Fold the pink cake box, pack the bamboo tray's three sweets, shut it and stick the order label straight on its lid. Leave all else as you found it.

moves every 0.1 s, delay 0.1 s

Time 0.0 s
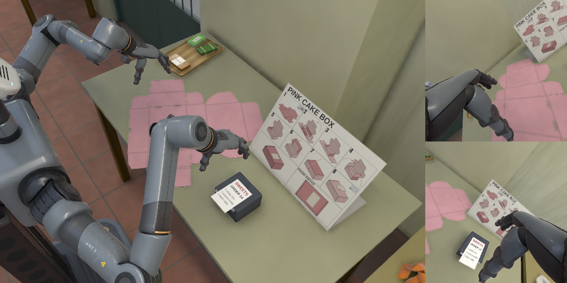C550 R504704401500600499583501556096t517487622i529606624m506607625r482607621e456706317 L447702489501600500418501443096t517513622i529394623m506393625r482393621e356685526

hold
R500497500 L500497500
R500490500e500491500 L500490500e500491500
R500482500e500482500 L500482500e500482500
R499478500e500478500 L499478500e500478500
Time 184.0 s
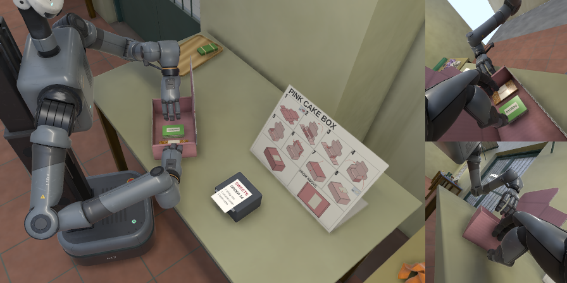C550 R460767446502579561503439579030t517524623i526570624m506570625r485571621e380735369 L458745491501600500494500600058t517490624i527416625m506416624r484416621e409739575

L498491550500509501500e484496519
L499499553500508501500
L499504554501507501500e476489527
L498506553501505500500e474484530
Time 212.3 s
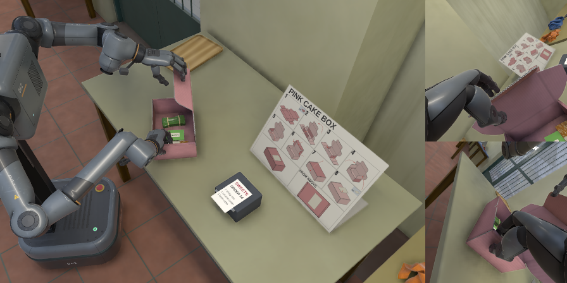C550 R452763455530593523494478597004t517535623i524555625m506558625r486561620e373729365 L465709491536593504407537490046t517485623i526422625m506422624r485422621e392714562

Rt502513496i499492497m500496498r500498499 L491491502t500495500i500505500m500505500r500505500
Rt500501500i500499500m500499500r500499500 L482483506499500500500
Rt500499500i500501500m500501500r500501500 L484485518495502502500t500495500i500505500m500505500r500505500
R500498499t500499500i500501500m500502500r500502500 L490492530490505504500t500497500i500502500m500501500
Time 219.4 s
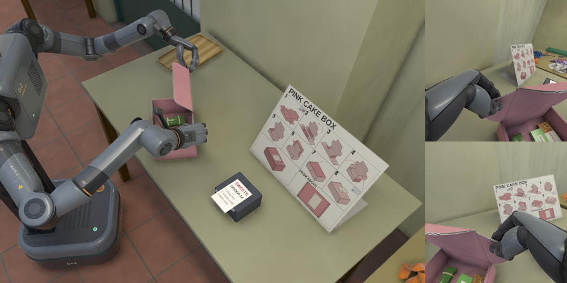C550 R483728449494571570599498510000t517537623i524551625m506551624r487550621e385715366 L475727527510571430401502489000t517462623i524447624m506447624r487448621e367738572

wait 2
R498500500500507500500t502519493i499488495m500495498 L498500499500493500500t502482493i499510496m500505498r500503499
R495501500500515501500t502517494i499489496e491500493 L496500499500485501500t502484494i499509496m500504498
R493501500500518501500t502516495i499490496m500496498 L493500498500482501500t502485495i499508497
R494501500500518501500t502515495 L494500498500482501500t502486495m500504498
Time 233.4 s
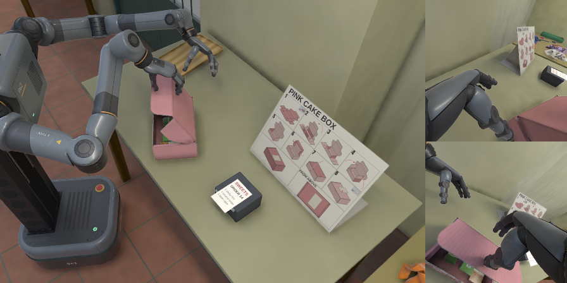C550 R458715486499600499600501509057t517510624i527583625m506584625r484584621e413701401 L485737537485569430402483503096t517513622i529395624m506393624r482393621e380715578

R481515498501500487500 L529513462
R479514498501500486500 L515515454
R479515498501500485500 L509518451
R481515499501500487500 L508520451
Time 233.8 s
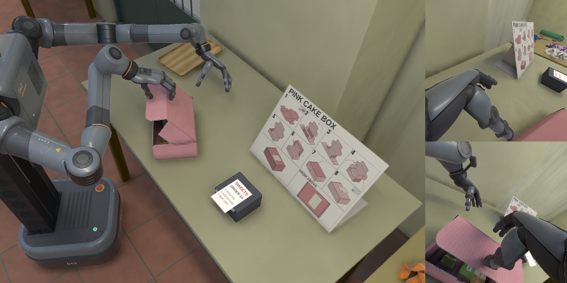C550 R451722485521598501597479508057t517510624i527583625m506584625r484584621e410706395 L499744518484570430402482505096t517513622i529395624m506393624r482393621e393713562

R489510499501500492500t500499500 L505526455e506508479
L502532459e503510480
R499501500 L499535462e502513479
L497534464e501513480
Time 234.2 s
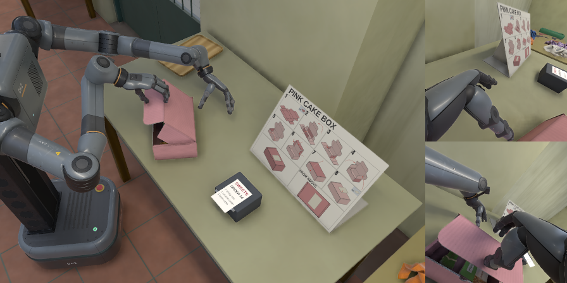C550 R447726484531595502595469508057t517510624i527583625m506584625r484584621e408709392 L501755500484570430402482505096t517513622i529395624m506393624r482393621e396716552

R500500500t499499499 L494523475
L490511488
L492504497
hold
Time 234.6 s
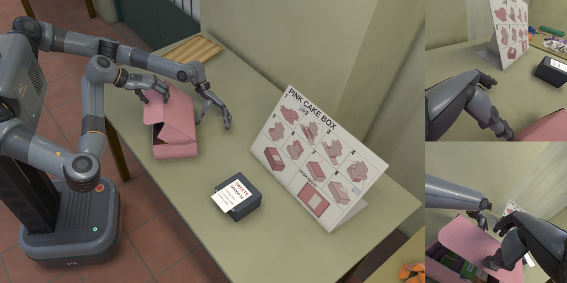C550 R447726484531595502595469508058t516509623i527583625m506584625r484584621e408709393 L498765489484570430402482504096t517512622i529395624m506393624r482393621e395722548

hold
Rt500500501
Rt500500501
L500500500t499502499
Rt501500500
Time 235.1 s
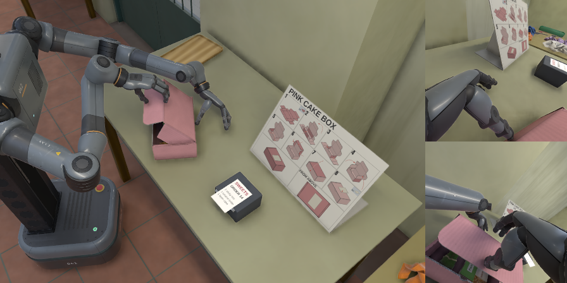C550 R447726485531595502595469508058t516509624i527583625m506584625r484584621e408709393 L498765489484570430402482504096t517512622i529395624m506393624r482393621e394722548

R500506500500500499500
R500515500500500497500
R500522500501500496500e496505496
R501523500501500496500e495507495
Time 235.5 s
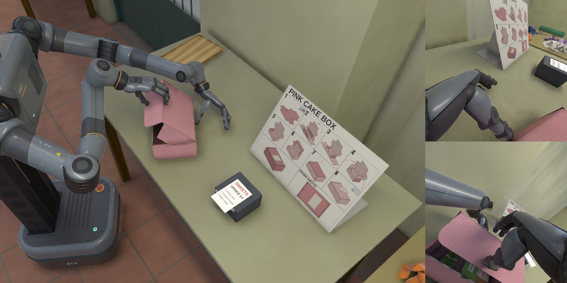C550 R447730485533594502594467508058t517509623i527583625m506584625r484584621e407711392 L498765489484570430402482504096t517513622i529395624m506393624r482393621e394722548

R503523500500500496500e495510496
R506522501500500495500e496509498 Lt500500499
R511519501500500496500t500501500e497507498
R515516501501500497500e498504499 Lt500499500
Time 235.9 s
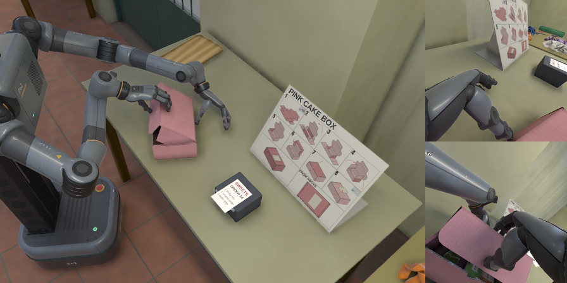C550 R448738485539592503592461508059t517508623i527583625m506584625r484584621e405714391 L498765489484570430402482504096t517512621i529395624m506393624r482393621e394722548

R510517500501500493500t501502501 Lt500498501
R500518499501500486500t501503501 Lt500497501
R492519500501500486500 Lt500497501
R491518500501500490500t500504500
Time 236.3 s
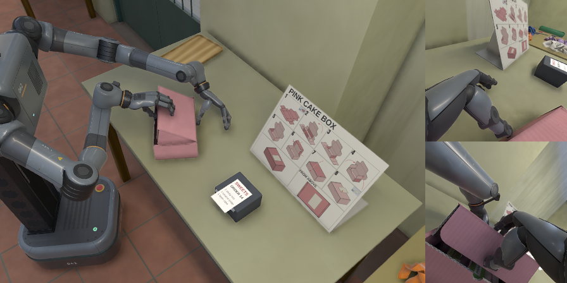C550 R452745485549587504587451508059t517508624i527584625m506584625r484584621e404717390 L498765489484570430402482504096t517509622i529395624m506393624r482393621e394722548

R494514502500500499500 Lt501499500
R497510503499500509500e502500504 Lt501500500
R498506503499500516500t500502500r500498500e503496503
R499504502499500518500t500505500i500496500m500497500r501494500e503496502
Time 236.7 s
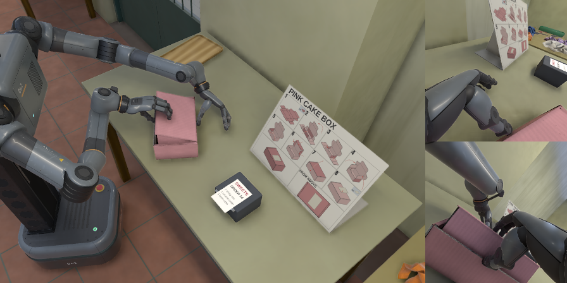C550 R448751485548588504587452508058t517510624i527585625m506585625r484584621e403720391 L498765489484570430402482504095t518506623i529395624m506393624r482393621e394722548

R500502501498500519500t500499500i500499500m500499500r500501500 Lt500503499
R501501500498500519500 Lt499505499
R502500500498500518500i500501500r500503500 Lt499506499
R502499500498500518500r500501500 Lt499506498
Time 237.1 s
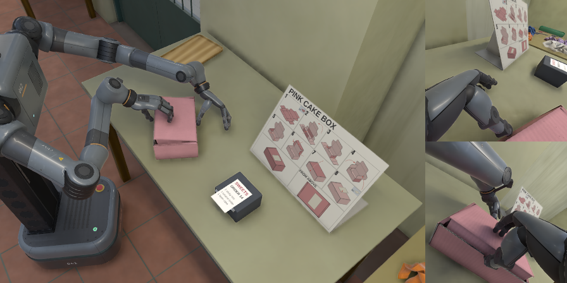C550 R448752486525597502596475508057t517511624i527583625m506584625r484583621e404718392 L498766489484570430402482504096t518507622i529395624m506393624r482393621e394722548

R503498500499500518500
R504498500499500518500e506492507
R504499501498500518500 Lt500503499
R505499501498500518500
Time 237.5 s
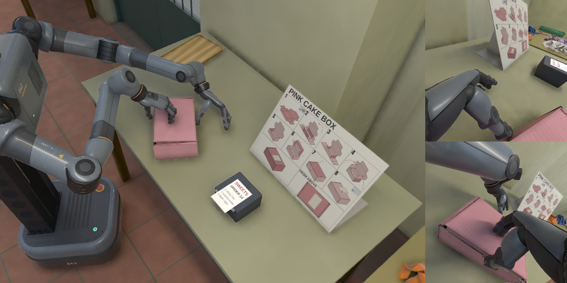C550 R448751486495600499599506508057t517510624i527584625m506583624r484584621e406716395 L498765489485570430402482504096t517510621i529395624m506393624r482393621e394722548

R503500501499500513500 Lt500501500
R501500500500500506500 Lt501500500
Lt500499500
Lt500498500
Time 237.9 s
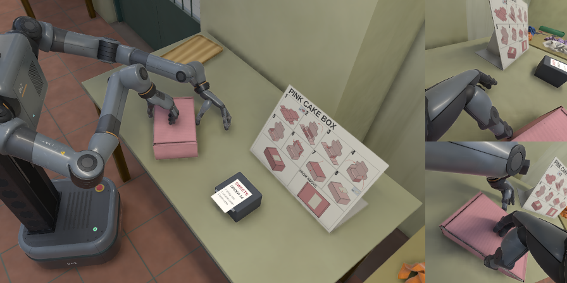C550 R449751486479598498597521508058t517510624i527584625m506584625r484584621e408714398 L498766489484570430402482504096t517510622i529395624m506393624r482393621e394722548

Lt500501500
Lt500503500
R500502500 Lt499504500
R500503500
R499503500
R499503500 Lt500504498
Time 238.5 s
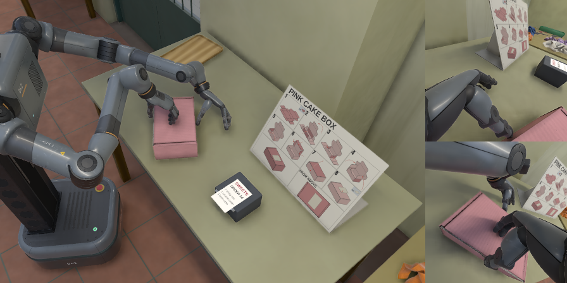C550 R449751486479598498597521508057t517510624i527583625m506584625r484584621e408715398 L498765489485570430402482504096t517510623i529395624m506393624r482393621e394722548

R500503500m500501500 Lt500505498
R500503500i500501500
R500503500 Lt500504499
R500503500 Lt500503499
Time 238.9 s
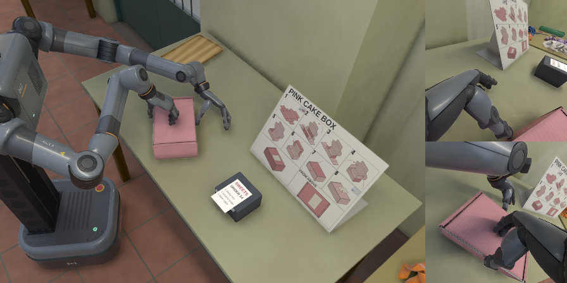C550 R449752486479598498597521508057t517510624i527583625m506584625r484584621e408715398 L498765489485570430402482504096t517511622i529395624m506393624r482393621e394722548

R499503500i500502500
Lt500502499
Lt500501500
hold
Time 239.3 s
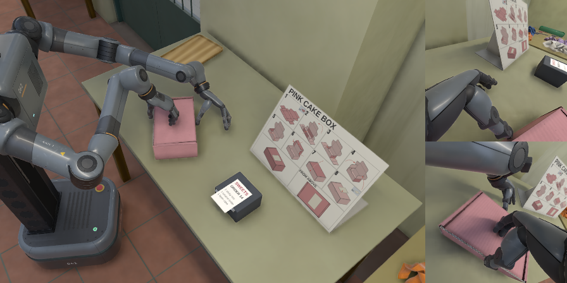C550 R449753486480598498598521508057t517510624i527583625m506584625r484584621e408715398 L498765489485570430402482504096t517511622i529395624m506393624r482393621e394722548

Lt500500501
Ri500503501
Lt500501499
Ri500503500
hold
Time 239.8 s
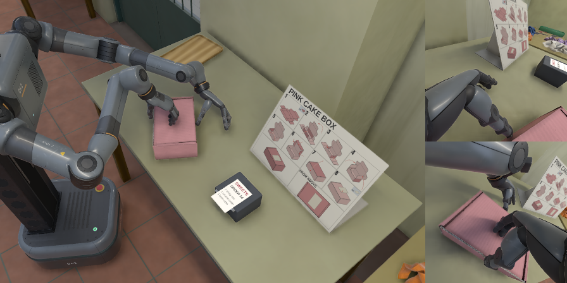C550 R449752486480598498598520508058t517510624i527583625m506584625r484584621e408715398 L498765489484570430402482504096t517509623i529395624m506393624r482393621e394722548

Lt500502499
Lt500503500
hold
Lt500503499
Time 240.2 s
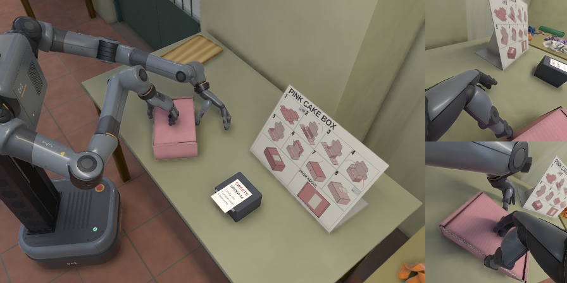C550 R449752486480598498598520508058t517510624i527583625m506584625r484584621e408715398 L498765489485570430402482504096t517510622i529395624m506393624r482393621e394722548

Ri500503500 Lt500504498
Lt500505498
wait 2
Ri500504500m500499500 Lt500504499
Lt500503499
hold
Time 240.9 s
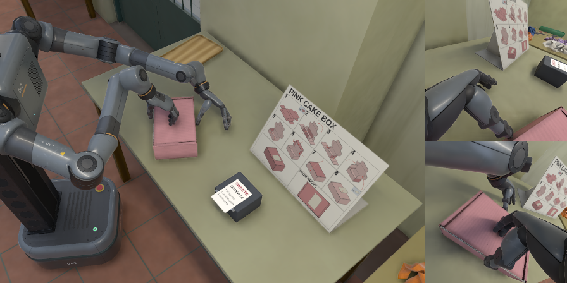C550 R449753486480598498598520508058t517510624i527583625m506584625r484584621e408715398 L498765489485570430402482504096t517510622i529395624m506393624r482393621e394722548

hold
Rm500501500 Lt500502499
hold
Lt500501500
Lt500500501
Lt500499500
Lt500500499
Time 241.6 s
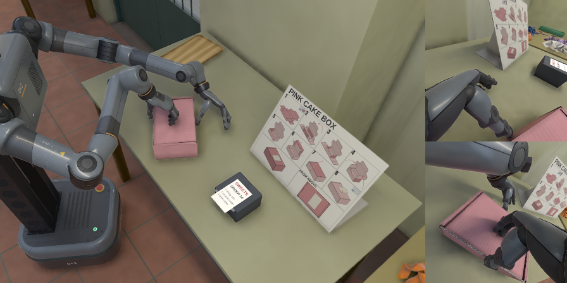C550 R449752486480598498598520508058t517510624i527584625m506584625r484584621e408715398 L498765489484570430402482504096t517509623i529395624m506393624r482393621e394722548

Lt500501499
Lt500503499
Lt500502500
Ri500504500 Lt500502500
hold
Lt499503499
Lt499504498
Lt499505498
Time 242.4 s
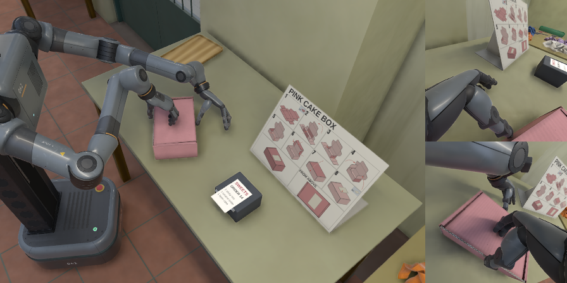C550 R449752486480598498598521508058t517510624i527584625m506584625r484584621e408715398 L498765489485570430402482504096t518510622i529395624m506393624r482393621e394722548

hold
Lt499503499
Lt500502499
Lt500501500
Lt500500501
Lt500499501
Lt500499500
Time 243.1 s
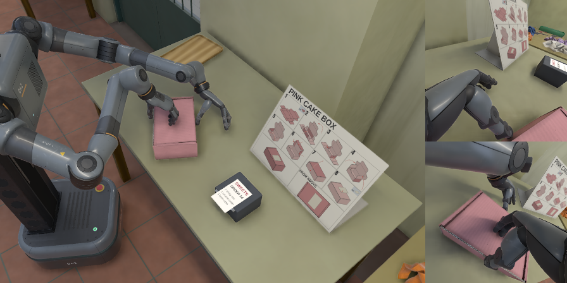C550 R449752486480598498598521508058t517510624i527584625m506584625r484584621e408715398 L498765489485570430402482504096t517510622i529395624m506393624r482393621e394722548

Lt500499500
Lt500502499
Lt500504499
hold
Lt500503500
Lt499503499
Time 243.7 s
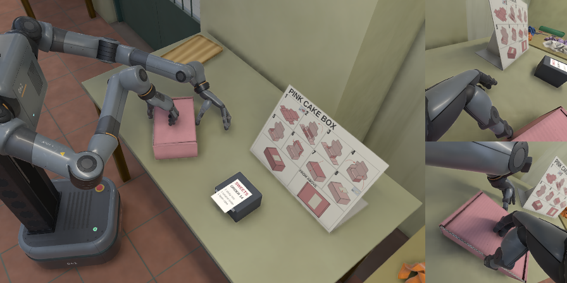C550 R449752486480598498598521508058t517510624i527584625m506584625r484584621e408715398 L498765489485570430402482504096t518510622i529395624m506393624r482393621e394722548

Lt499504498
Lt499505498
hold
hold
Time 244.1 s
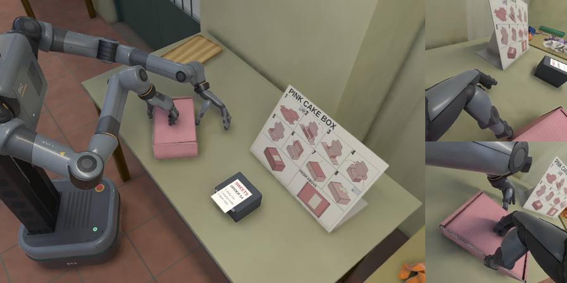C550 R449752486480598498598521508058t517510624i527584625m506584625r484584621e408715398 L498765489485570430402482504096t517510622i529395624m506393624r482393621e394722548

Lt500503499
Ri500505501
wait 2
Lt500502499
Ri500505499
Lt500501499
Lt500501500
Lt500499500
Lt500498501
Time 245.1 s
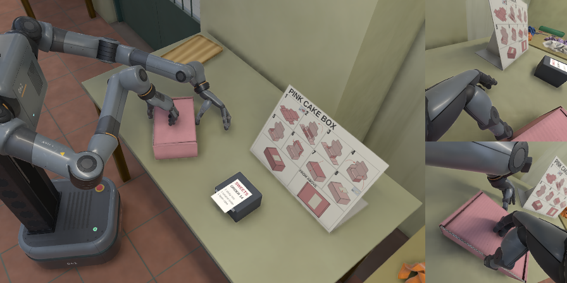C550 R449752486480598498598520508058t517510624i527584625m506584625r484584621e408715398 L498765489484570430402482504096t517510622i529395624m506393624r482393621e394722548

Lt500499501
Lt500502500
Lt500504500
hold
R501500500t500501500i500501500m500498500r500498500 L501499501t499494501i500502501m500503500r500502500
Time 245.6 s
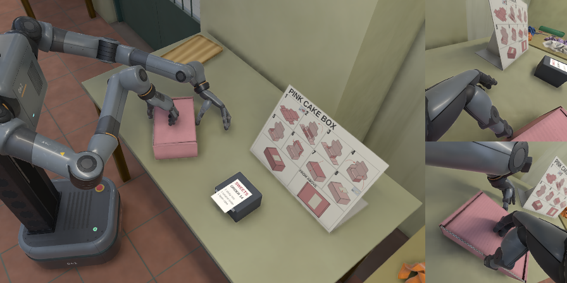C550 R449752486480598498598521508058t517510624i527584625m506584625r484584621e408715398 L498765489485570430402482504096t517509622i529395624m506393624r482393621e394722548

R501483498t500507500i499493500m500492500r501492500 L508490510t499488501i499508501m500508500r501508500
R501463494500500500500t500511500i499488500m500488500r501488500 L515480521t499485501i499511501m500512500r501512500
R505460483500497494500t500511500i499488500m500488500r501489500 L511472524t500488500i499511500m500512500r501511500
R509473471501494489500t500502500i500499500m500499500r500495500 L504467524t500489499i499510499m500512500r501511500
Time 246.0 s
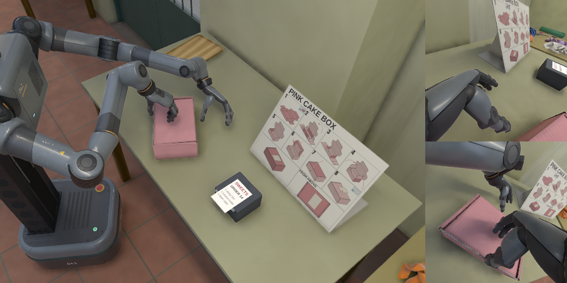C550 R449747485479598498597521508050t517513624i527581625m506579625r485579621e409712398 L501763492485570430402482504084t517501624i528402625m506399624r483399621e396718547

R513490461502492486500t501514497i499493499m500496499r500497500 L501465524t500488499i499510499m500512500r501511500
R516504455503491485500t500502500i500497500m500498500e471499449 L500466522t500485500i499511500m500512500r501511500
R518511454503492484500t500507498i500495499m500496499e464499448 L500479514t500487500i499513500m500512500r501511500
R519513454504492484500t501517495i499489497m500493498 Lt500491500i499512500m500512500r501511500
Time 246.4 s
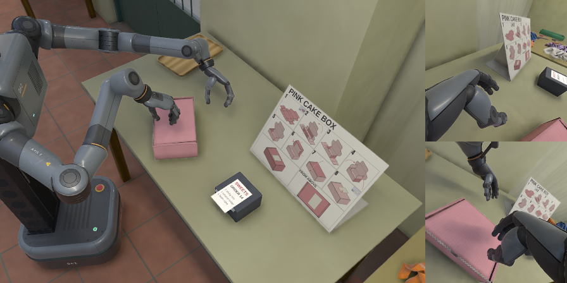C550 R455739469499600500598501520027t517527623i526570624m506571624r485571621e401710380 L502747504485570430402482504050t517484623i527417625m506416624r484415621e396713553

R520513454504492485500t500498500i500501500m500500501 Lt500499500i499511500m500512500r501512500
R521512454505493485500i500504501m500502501 Lt500499500i500505500m500505500r500506500
R522510455506493485500t499489503 L500500500t500499500i500503500m500504500r501506499
R523509456506493485500 Lt501495499i500503499
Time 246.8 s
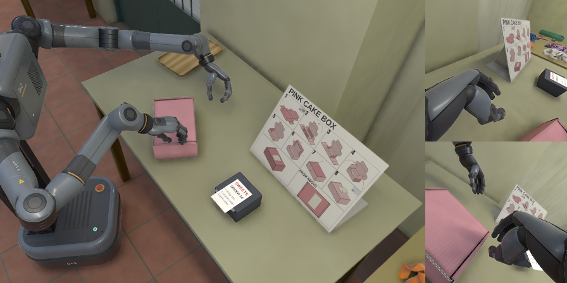C550 R464744452519598506593480529019t517532622i525566624m506568624r485570621e383709361 L503745505484570430402482504030t517476623i526430625m506429625r485428621e397712554

R525508456506493485500 Lt500501500i500501500r500502500
R526507456507493485500 Lt500497500i500502500r500501500
R524507456507493485500 Lt501489498i499506499m500504499
R521508454507493485500 Lt500499500i500501500m500501500
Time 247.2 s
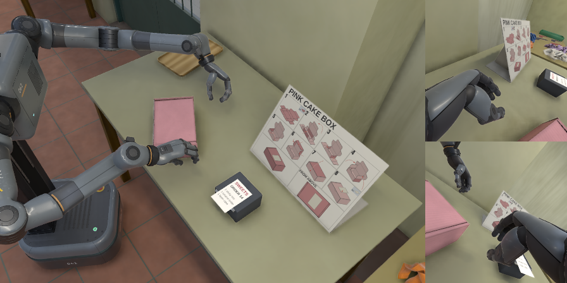C550 R477747430542589519581454537030t517524624i526570624m506570624r485570621e368709354 L503745505484570430402482504026t517475623i525433624m506432625r485431621e397712554

R519509452508493486500 Lt500503500i500497500m500499500
R517511451509494486500 Lt499506502
R515512451509494486500 Lt500503501
R515514452509494486500
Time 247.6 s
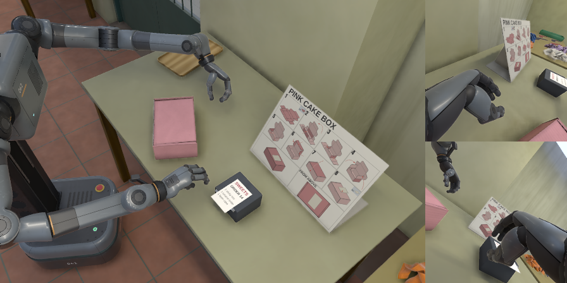C550 R485751409557575534564434539030t517524624i526570624m506570624r485570621e361720355 L503745505484570430402482504024t517473623i525432624m506432624r486432621e397712554

R520517458510494486500
R524521468510495487500
R517515483506497491500
R506505495502499497500
